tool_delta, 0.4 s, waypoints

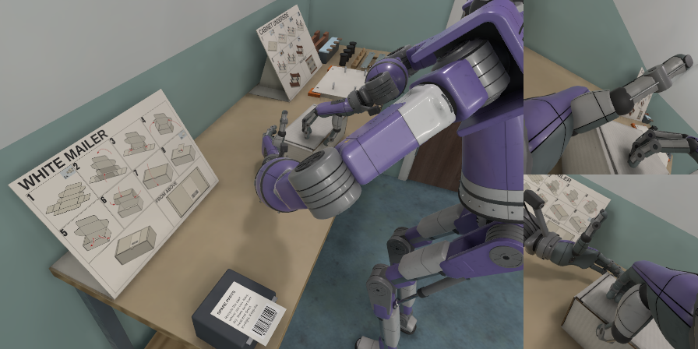R 161 558 852, -28 96 -6, -92 -25 32, 44, tips 15 18 124, 21 76 125, 4 79 125, -13 76 122. L 83 560 857, 70 13 70, 71 -1 -70, 81, tips 123 -20 41, 21 -115 120, 4 -117 124, -15 -115 118. Base. Camera 1455, 0 63 77, 100 1 0

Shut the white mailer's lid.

R499499504501500500498t500499500i500500500m501494500r500501500 L500500500500500500501t500499501i500500500m500500500r500500500 B500500500
